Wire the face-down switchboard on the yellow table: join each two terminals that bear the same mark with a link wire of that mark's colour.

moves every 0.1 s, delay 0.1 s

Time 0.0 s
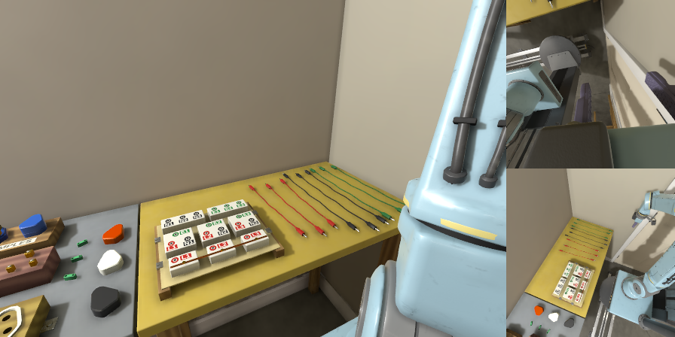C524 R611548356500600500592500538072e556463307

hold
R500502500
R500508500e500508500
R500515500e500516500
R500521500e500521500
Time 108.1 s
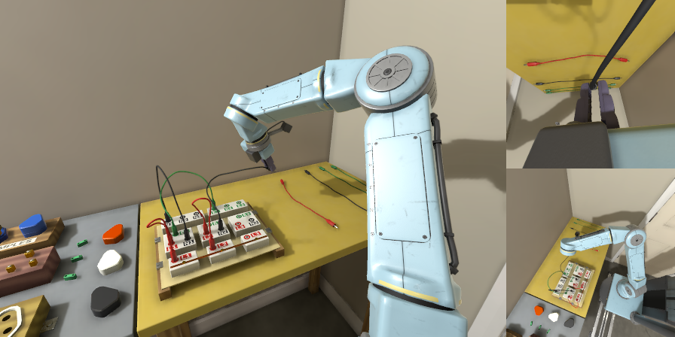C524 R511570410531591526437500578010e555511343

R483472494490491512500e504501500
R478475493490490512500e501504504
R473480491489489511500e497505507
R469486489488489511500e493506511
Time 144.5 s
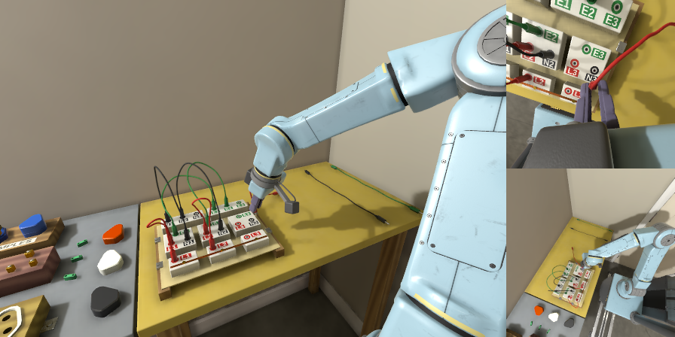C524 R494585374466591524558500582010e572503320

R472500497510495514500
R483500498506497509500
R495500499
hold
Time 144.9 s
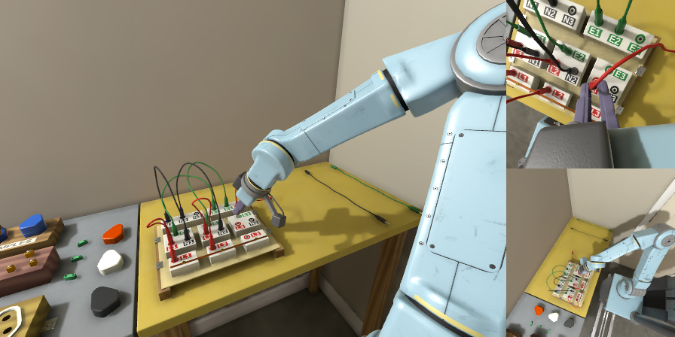C524 R487585373453583530554500584010e571502320

hold
R500507501
R500513502
R499514501
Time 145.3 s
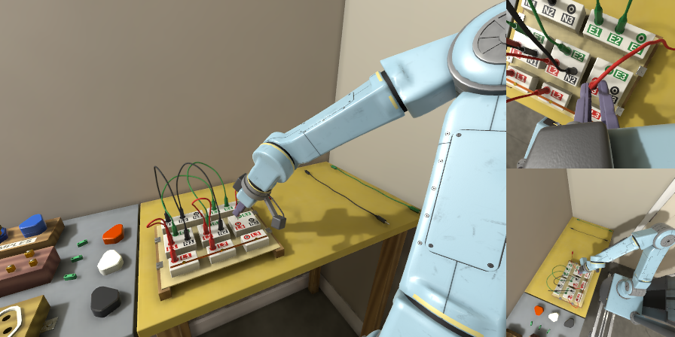C524 R486588373453583530553500585010e569502321

R500513500
R500512500
R501511500
R501511500
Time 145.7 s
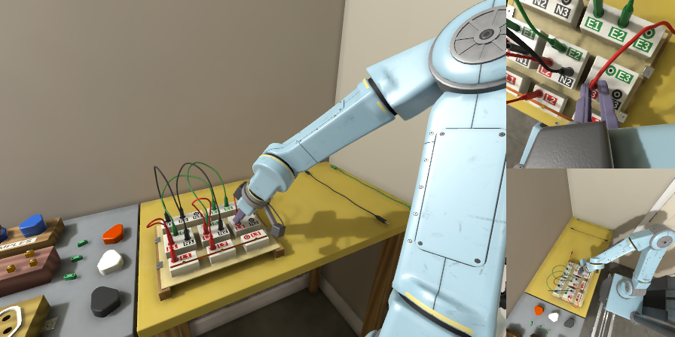C524 R486592373452583530553500585010e566502322

R501512500
R500510500
hold
R501505501498500498500
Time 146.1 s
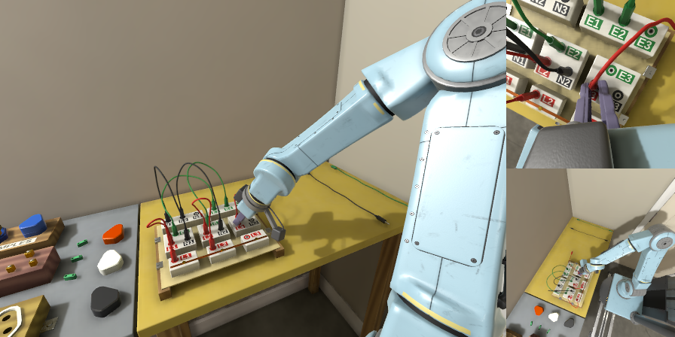C524 R486593373452582531553499585010e564501322

R501499501
R500498500
R500498500
hold
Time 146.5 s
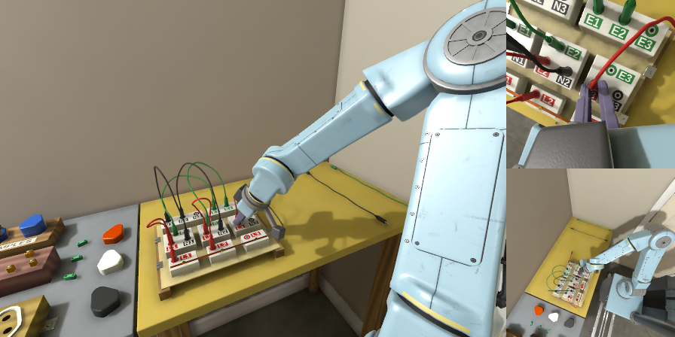C524 R486593373453583530553500585010e565502323

hold
R500500500
R499502499500500500512
hold
hold
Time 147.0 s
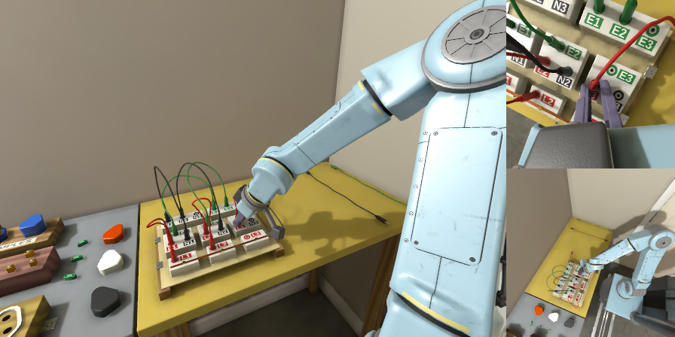C524 R486593373453583529553500585022e564501323

hold
R501499499
R504494495499497498500
R507489491497493495500e529512505
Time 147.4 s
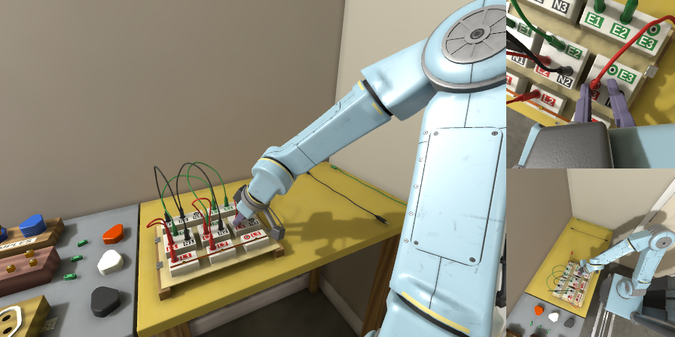C524 R487592372454584528552500586022e567502323

R509487492496490492500
R509489494495488491500
R508490496495486490500
R510491498495486489500
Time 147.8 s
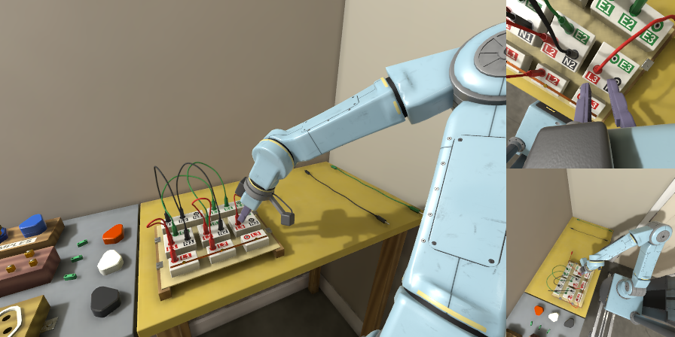C524 R491587369462591515536499593022e577508328

R510492500495486489500
R512493502496486489508
R512495505497486489500
R512496506498486488500
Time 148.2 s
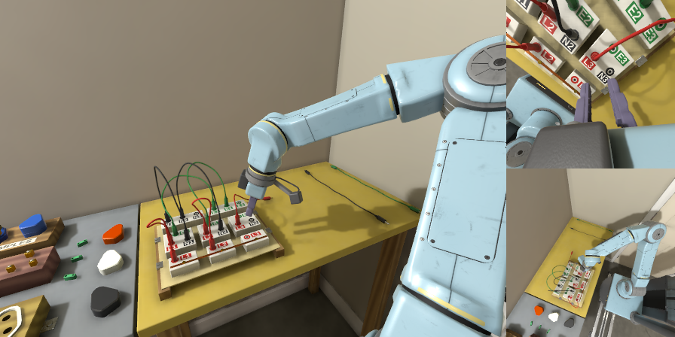C524 R496584370476597504515500599030e577511332

R511498508499486488500
R511498509499486488500
R511499510499487489500
R510500509500487489500
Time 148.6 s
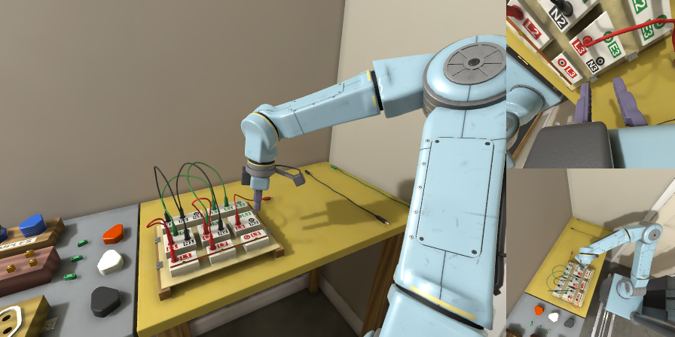C524 R501583374493600499495500600030e571510334

R510500509502486488500
R510500510502486488500
R511501510502487489500
R510502511503487489500e489498503
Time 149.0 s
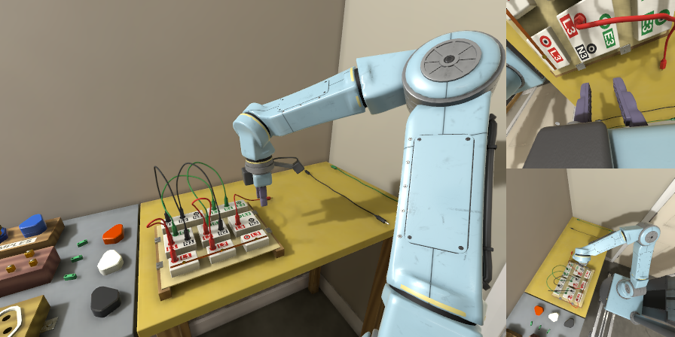C524 R505583379511599503474500597030e565508335

R509501510504486489500e489498502
R510502510504486489500e489496500
R510502509505487489500e490496498
R510503510505487489500
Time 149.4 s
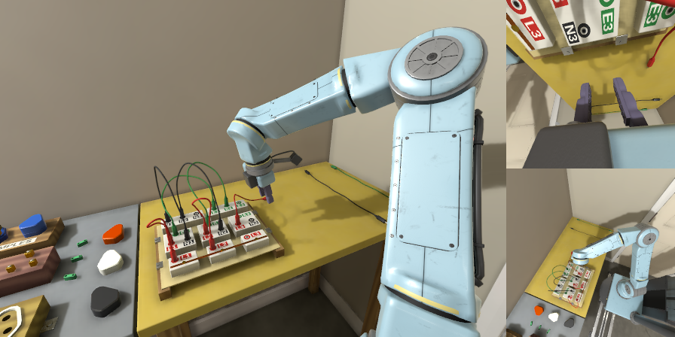C524 R509584383525596513455500589030e561507335

R510504510506486490500
R508504508506487491500
R505503505503492494500
R501501502501497498500
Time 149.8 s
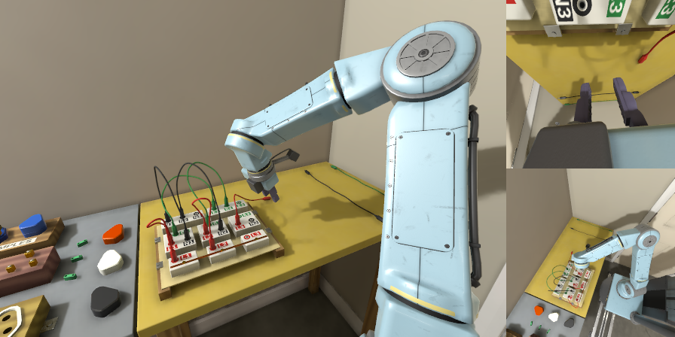C524 R512585387534591525440500580030e558506334

hold
hold
R499506512501502498496
R498513526503503496500
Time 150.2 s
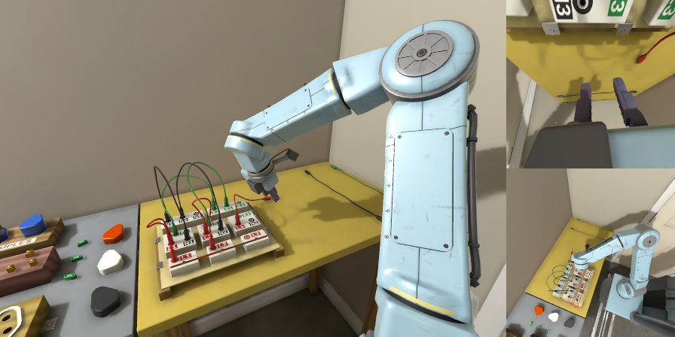C524 R513586389535590526440500580028e557507336

R496518535503503495500e487519532
R497518537504504495500e485522534
R497518539504504494500e482522532
R496517536504504494500e481522529
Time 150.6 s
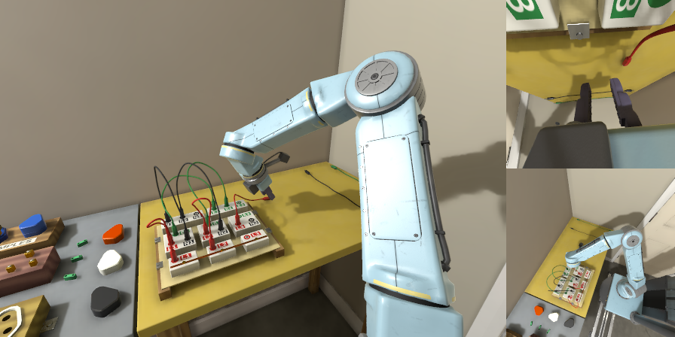C524 R511594405544585528445500584026e549515350

R497516532503503495500
R498513526503503496500
R499507516
hold
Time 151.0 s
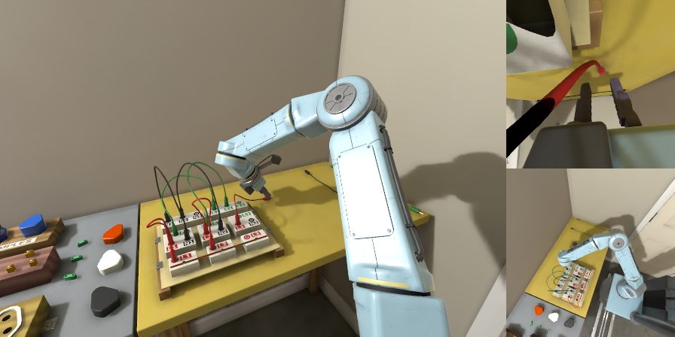C524 R509599416550582529449500586026e543522358

hold
hold
R501507504500497500495
R503515508500495500500
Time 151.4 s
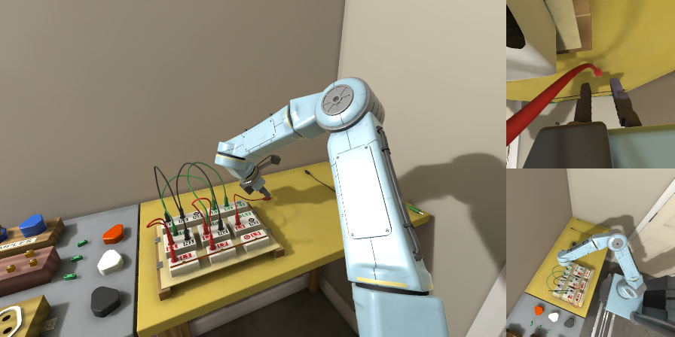C524 R509600417549582531447500585026e543523358

R503516506
R501511502500499500500
hold
hold
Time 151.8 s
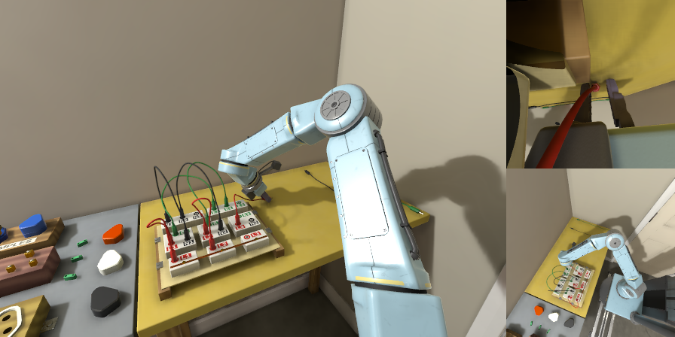C524 R510605418548582532445500583021e544525360

R500501500500500500490
R500501500500500500478
hold
hold
